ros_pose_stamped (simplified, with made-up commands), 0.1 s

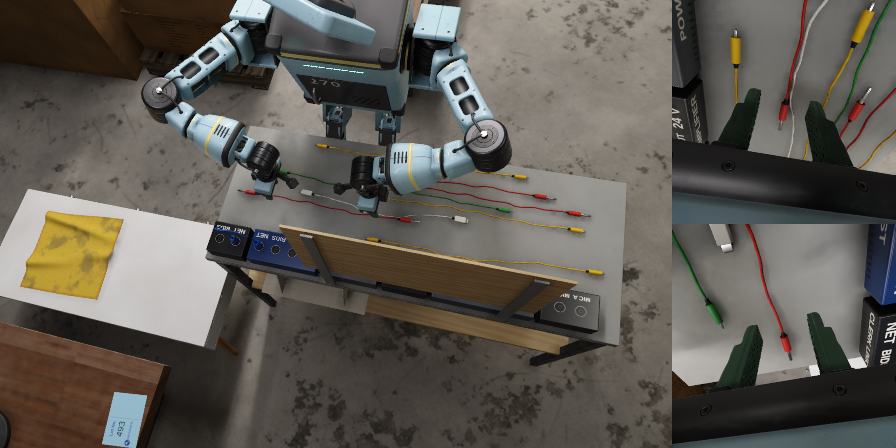R 402 -165 118, -1 -14 -99, 100 0 -1, 44. L 395 161 117, 0 12 -99, -100 1 1, 44. Base. Camera 927 327 1441, -32 -19 -93, -24 96 -11
right_pose: {position: {x: 0.4016, y: -0.1651, z: 0.1183}, orientation: {x: 0.705, y: 0.706, z: -0.051, w: 0.046}}
right_gripper: {position: 0.0439}
left_pose: {position: {x: 0.3950, y: 0.1614, z: 0.1170}, orientation: {x: -0.701, y: 0.711, z: 0.044, w: 0.040}}
left_gripper: {position: 0.0439}
base: {forward: 0.0000, left: 0.0000, turn_left: 0.000}

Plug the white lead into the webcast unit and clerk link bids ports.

right_pose: {position: {x: 0.3867, y: -0.1371, z: 0.1143}, orientation: {x: 0.700, y: 0.700, z: -0.102, w: 0.100}}
left_pose: {position: {x: 0.3845, y: 0.2161, z: 0.1141}, orientation: {x: -0.695, y: 0.705, z: 0.101, w: 0.097}}
base: {forward: 0.0000, left: 0.0001, turn_left: 0.000}
